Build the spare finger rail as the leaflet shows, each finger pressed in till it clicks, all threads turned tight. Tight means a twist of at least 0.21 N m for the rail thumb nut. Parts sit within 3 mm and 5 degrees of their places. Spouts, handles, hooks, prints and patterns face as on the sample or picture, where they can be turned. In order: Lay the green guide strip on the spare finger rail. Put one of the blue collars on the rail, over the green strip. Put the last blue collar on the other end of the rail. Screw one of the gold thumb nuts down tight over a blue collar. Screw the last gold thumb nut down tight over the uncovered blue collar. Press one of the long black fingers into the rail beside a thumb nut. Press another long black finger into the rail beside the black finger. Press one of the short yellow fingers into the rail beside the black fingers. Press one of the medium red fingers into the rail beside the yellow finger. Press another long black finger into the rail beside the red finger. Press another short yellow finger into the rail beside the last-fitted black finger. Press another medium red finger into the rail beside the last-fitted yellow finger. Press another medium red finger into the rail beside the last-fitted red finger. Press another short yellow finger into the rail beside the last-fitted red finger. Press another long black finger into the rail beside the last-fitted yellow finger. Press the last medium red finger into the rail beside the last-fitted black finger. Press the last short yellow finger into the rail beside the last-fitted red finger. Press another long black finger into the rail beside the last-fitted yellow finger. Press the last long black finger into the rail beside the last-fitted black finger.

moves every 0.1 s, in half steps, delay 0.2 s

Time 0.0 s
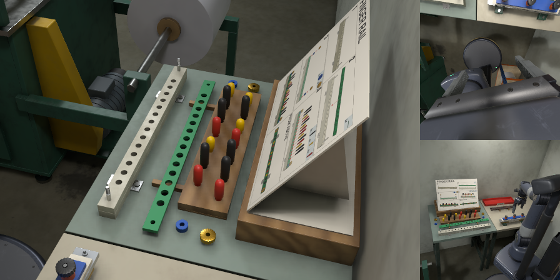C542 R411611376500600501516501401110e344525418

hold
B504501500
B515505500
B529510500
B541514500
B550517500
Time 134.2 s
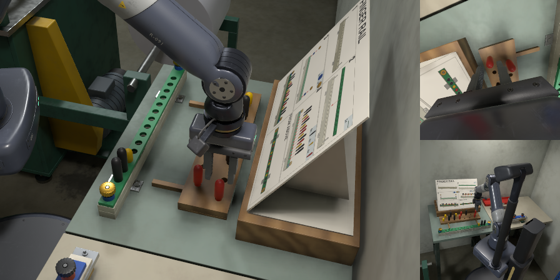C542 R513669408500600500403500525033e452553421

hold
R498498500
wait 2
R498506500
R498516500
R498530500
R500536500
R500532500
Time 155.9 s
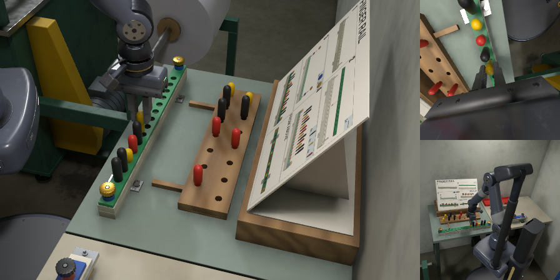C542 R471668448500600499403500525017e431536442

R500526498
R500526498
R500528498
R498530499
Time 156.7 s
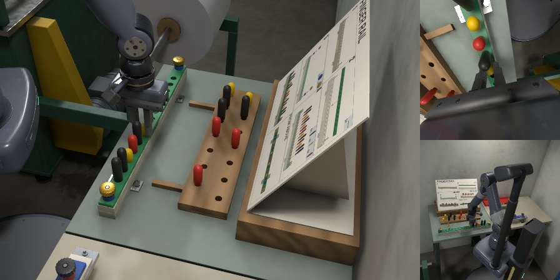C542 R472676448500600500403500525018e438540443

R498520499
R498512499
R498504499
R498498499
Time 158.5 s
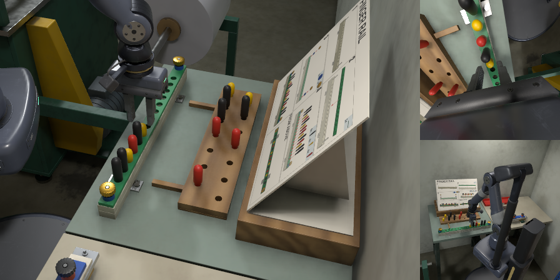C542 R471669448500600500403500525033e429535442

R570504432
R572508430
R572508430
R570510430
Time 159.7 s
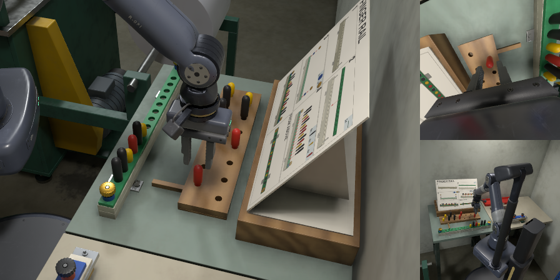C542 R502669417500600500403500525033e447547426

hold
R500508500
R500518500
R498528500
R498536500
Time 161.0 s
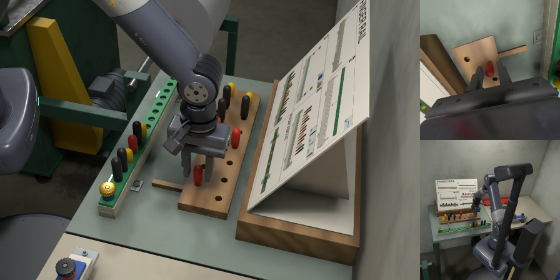C542 R502678417500600500403500525030e452552425

hold
hold
hold
R498484500
R498464500
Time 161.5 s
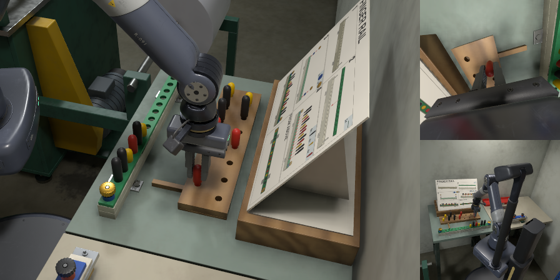C542 R503678417500600500403500525018e452552425

R493438506
R483422516
R464440541
R446470566
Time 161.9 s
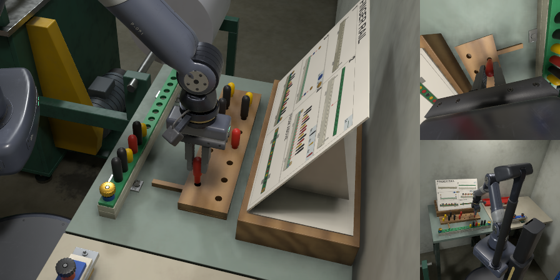C542 R502670418500600500403500525018e447547426

R436490579
R434498579
R434500579
R436502579
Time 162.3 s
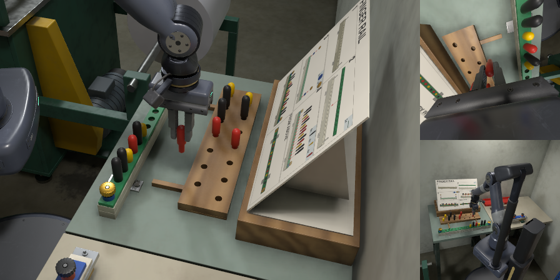C542 R492662431500600499403500525018e437539434

R436504577
R444508567502500500500
R463518544
R482526521
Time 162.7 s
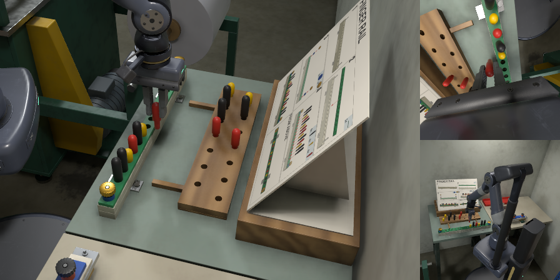C542 R478663448500600499403500525018e429535442

R495518505
hold
hold
hold
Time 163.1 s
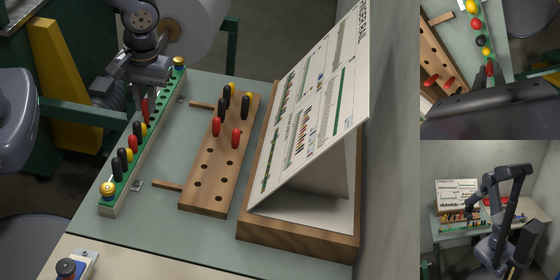C542 R473667455500600500403500525018e430536445

hold
hold
R500500500
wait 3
R500508498
R499518496
R499526496
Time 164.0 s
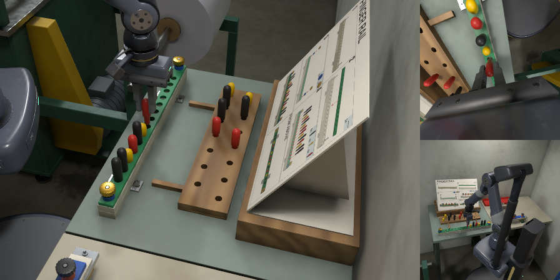C542 R473667455500600500403500525018e430536445

R500528498
R500528498
R500528500
R500530500
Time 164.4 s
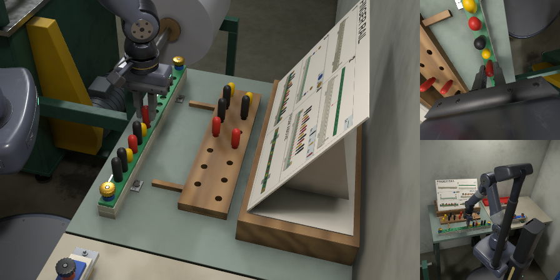C542 R473672455500600500403500525018e435538446

R500530500
hold
hold
R500520500
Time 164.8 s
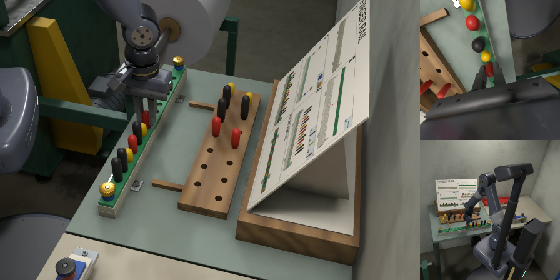C542 R473675455500600500403500525018e438540447

R500512500
R500504498
R500498498
R500496500
hold
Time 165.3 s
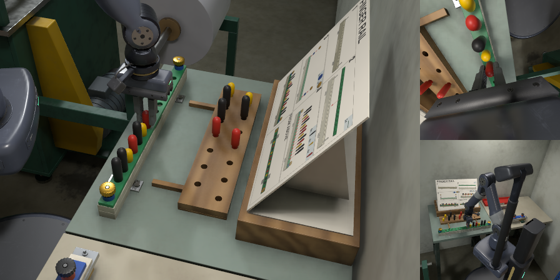C542 R473675455500600500403500525018e437540447

hold
R500496500500500500515
hold
hold
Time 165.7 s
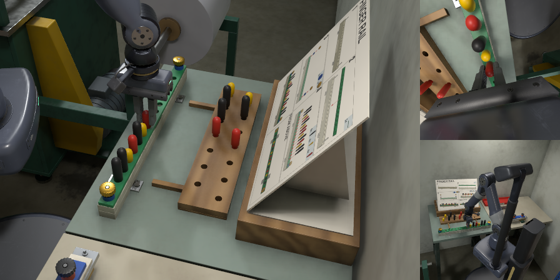C542 R473675455500600500403500525018e437540447

hold
R500492498
R500478498
R505458497
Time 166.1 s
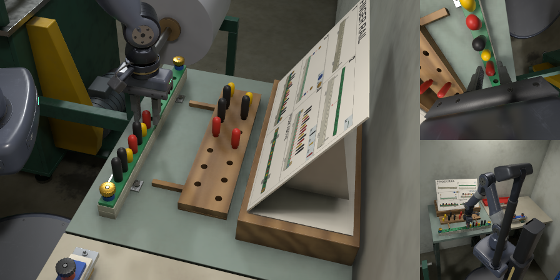C542 R474674455500600500403500525033e437540447

R518438496
R543446492
R575480487
R595506484
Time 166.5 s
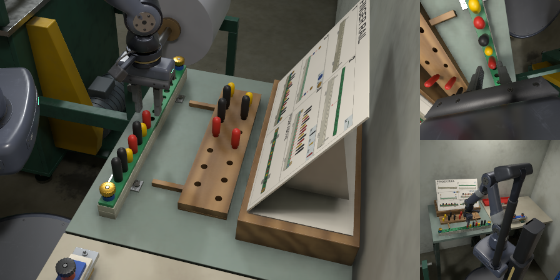C542 R476665454500600500403500525033e430536445

R601512483
R597510483
R598508481
R594508482
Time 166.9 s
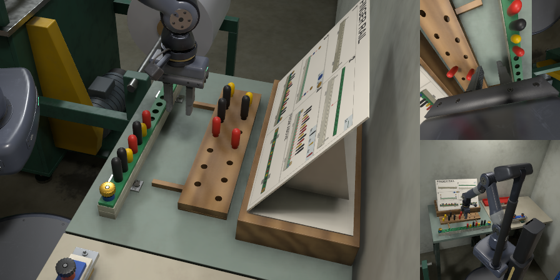C542 R494664451499600500403500525033e440541443

R593508484
R577512488
R545516491
R519512495
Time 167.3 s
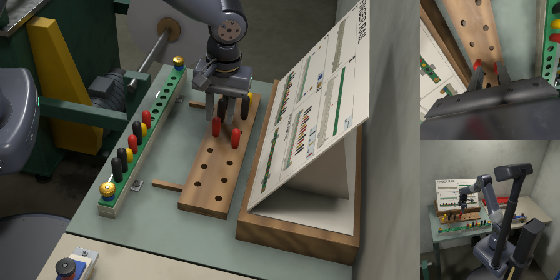C542 R516666447499600500403499525033e453552441

R506506499
hold
hold
hold
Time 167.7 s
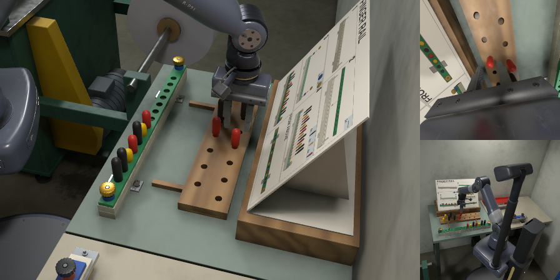C542 R523669445500600500403500525033e457557441

hold
hold
R496496499
hold
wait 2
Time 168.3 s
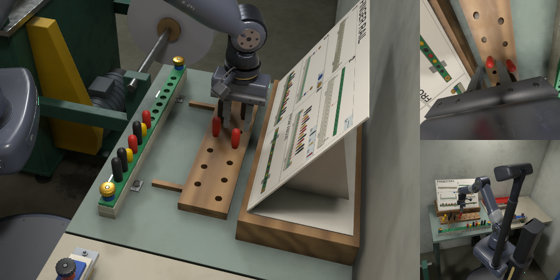C542 R523669445500600500403500525033e457556441

R498508500
R498518500
R498528499
R498534499
R500532498
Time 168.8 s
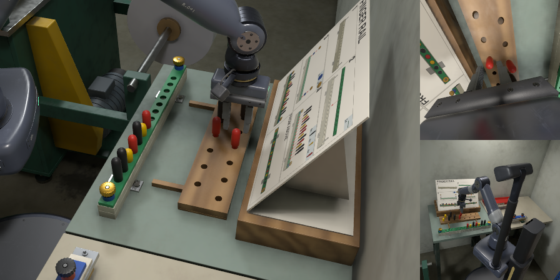C542 R522671446500600500403500525033e458557441

R500522498
R498510499
hold
R498498500
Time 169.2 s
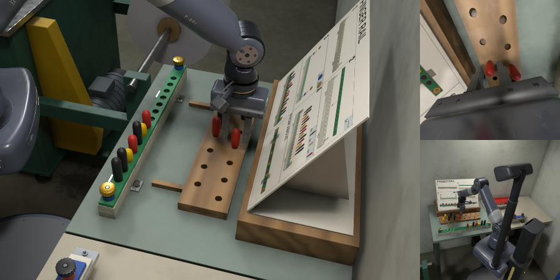C542 R523678445500600500403500525033e461561441

R498498500500500500476
hold
hold
hold
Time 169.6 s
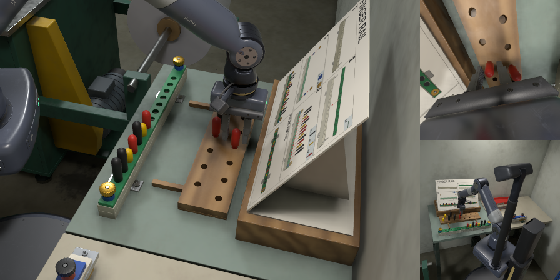C542 R522678446500600500403500525030e461561441

hold
hold
R500496498
R500482498
R498460499
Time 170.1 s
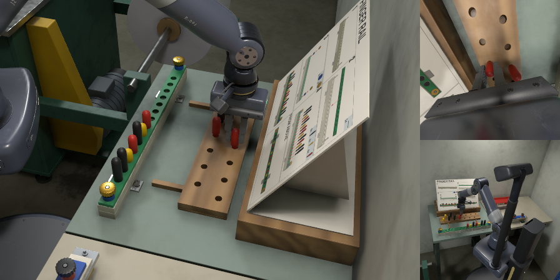C542 R522678446500600500403500525018e461561441

R492432502
R481418505
R448440516
R414476526
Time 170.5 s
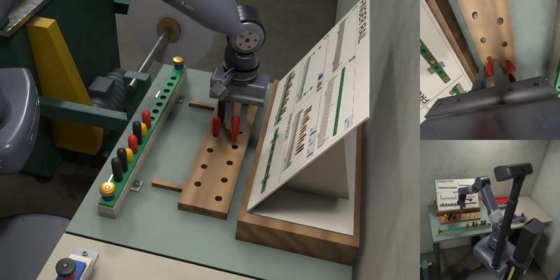C542 R522667446500600500403500525018e457556441

R398496530
R394500531
R396502531
R395502533
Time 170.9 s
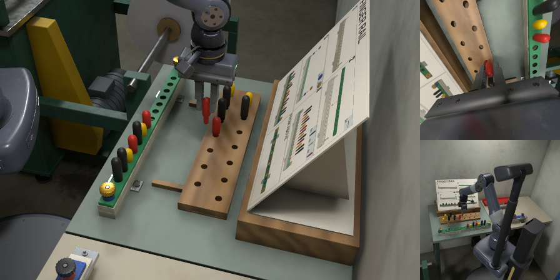C542 R503662452500600500403500525018e445545443

R399502532
R408506528
R437518519
R471526509
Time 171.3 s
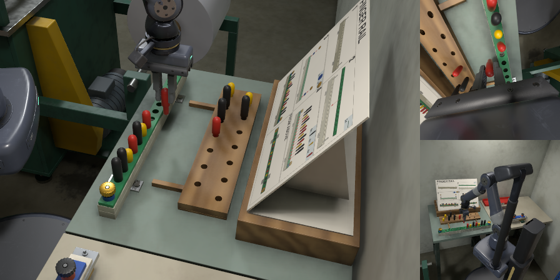C542 R481663460500600499403500525018e433537447

R490520502
hold
hold
R500498498
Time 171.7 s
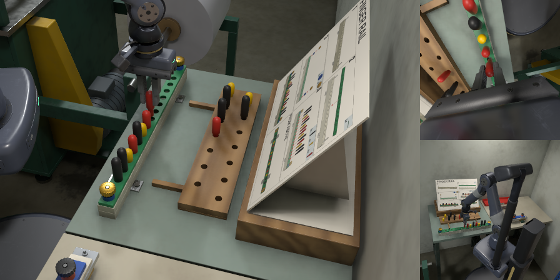C542 R475667462500600499403500525018e431537449

hold
hold
hold
R500500498
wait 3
R500508498
R500520498
R500526498
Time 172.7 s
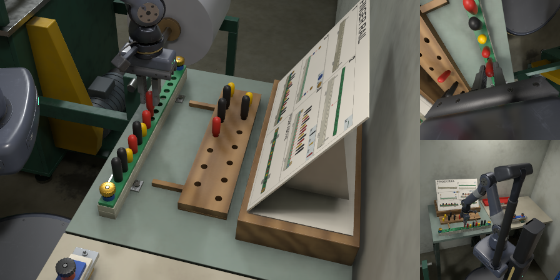C542 R475667462500600500403500525018e431537449

R500526498
R500528498
R500532498
R500530500
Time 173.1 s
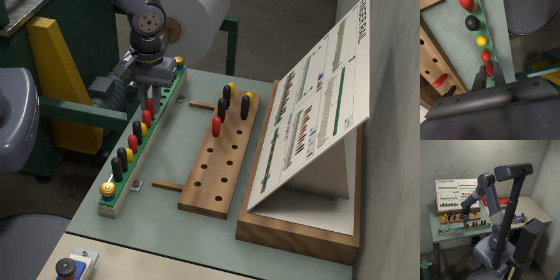C542 R475672461500600499403500525018e435539450

R500534500
R500526498
hold
R500520498
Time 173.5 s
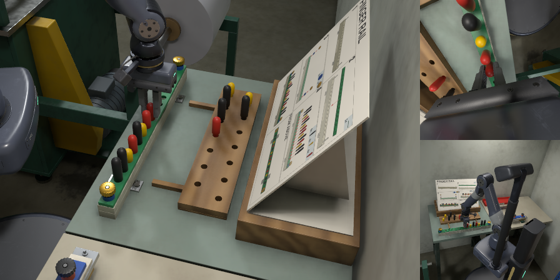C542 R475675461500600499403500525018e438541451

R500512498
R500504500
R500498498
R500496498
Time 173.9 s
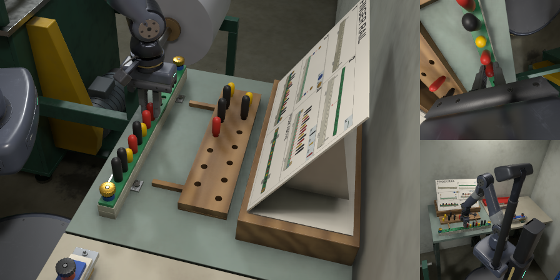C542 R475675461500600500403500525018e438541450

hold
hold
R500496500500500498515
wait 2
R498500499
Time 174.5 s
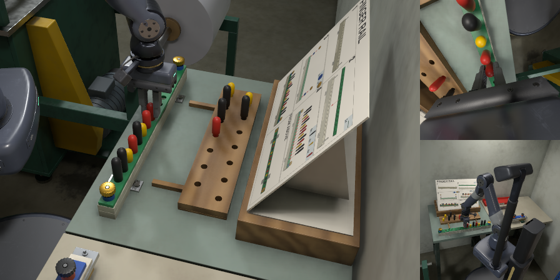C542 R475675461500600499403500525018e438541450

R498492499
R498474499
R509454502
R525438509
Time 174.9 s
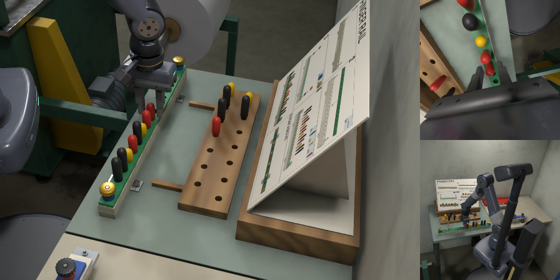C542 R475674461500600499403501525033e437540450

R550448521
R580476533
R597498539
R597504539
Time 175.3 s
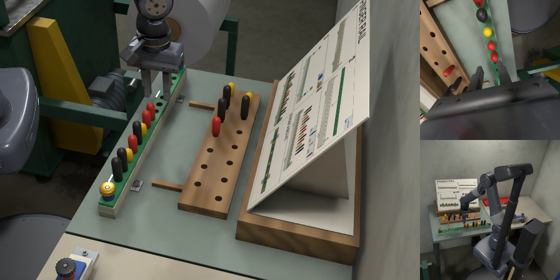C542 R481663464501600499403501525033e431537449

R600504540
R597504539502500500500
R599502538
R597502539
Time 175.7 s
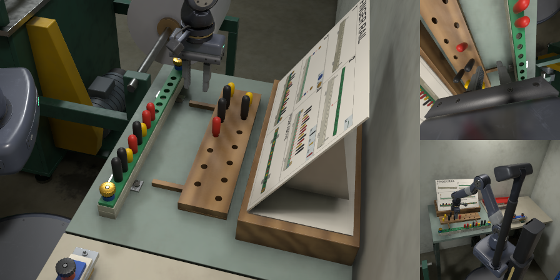C542 R503663472500600499403500525033e444546454

R593510536
R579524531
R554534522
R523538509
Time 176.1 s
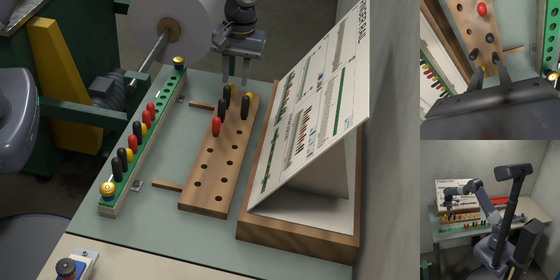C542 R525665480499600500403499525033e457560458

R504528501
R498512499
hold
hold
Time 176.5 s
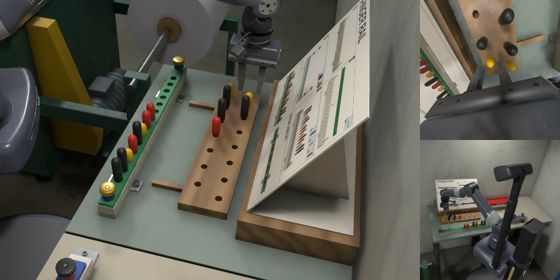C542 R532672483500600500403500525033e463570460

R500498498
R500506498
R498520499
R498528499
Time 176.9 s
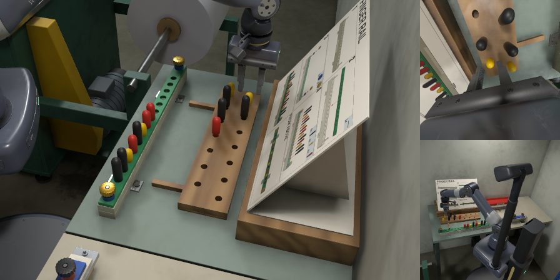C542 R532673483500600500403500525033e463570460

R498530500
R500524500
R500510498
hold
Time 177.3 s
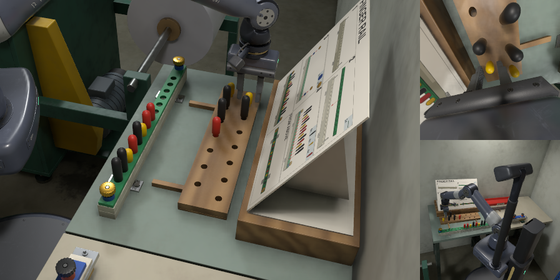C542 R532679483500600500403500525033e465573461

R498498499
R498498499500500500476
hold
hold
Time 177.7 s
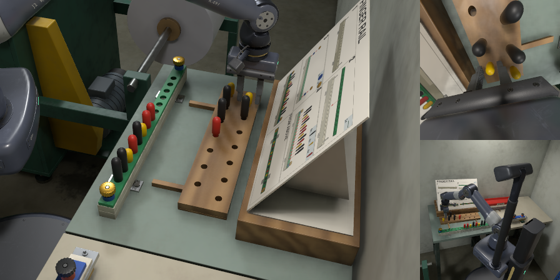C542 R532680483500600500403500525033e465574461

hold
hold
hold
R500490500
R500478500
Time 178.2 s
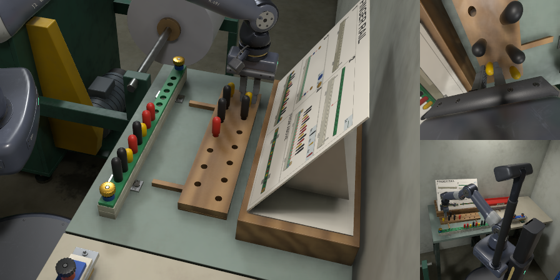C542 R532680483500600500403500525018e465574461

R498454499
R495428497
R486414495
R471412490
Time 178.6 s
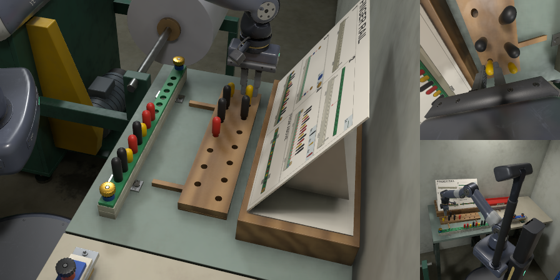C542 R532673483500600500403500525018e464571460

R449432483
R425460477
R412488473
R407506472
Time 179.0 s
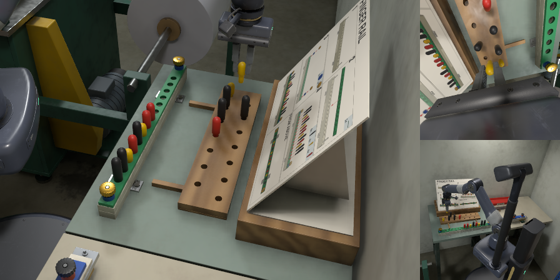C542 R524657481500600500403500525018e455558458

R405516473
R407520472
R409520472
R407518471
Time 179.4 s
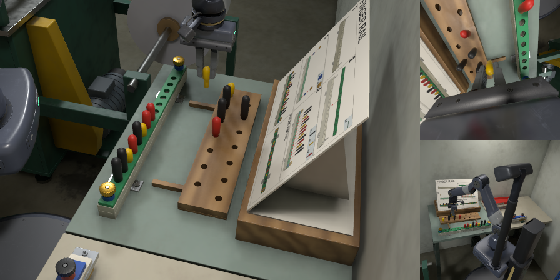C542 R504658476500600500403500525018e443546455

R411520472
R414524473
R436526480
R465528490
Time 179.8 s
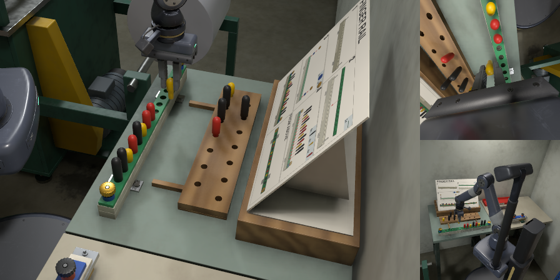C542 R484663470500600500403500525018e434539452

R489522496
R498510499
hold
hold
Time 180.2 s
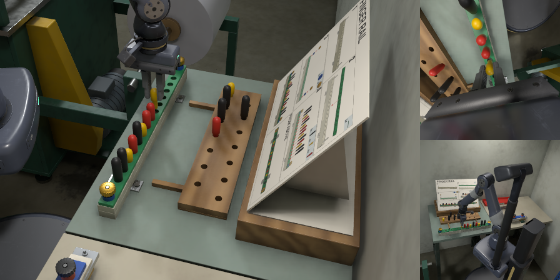C542 R477668468500600500403500525018e433538452

R500508498
R499518496
R499524496
R500526498
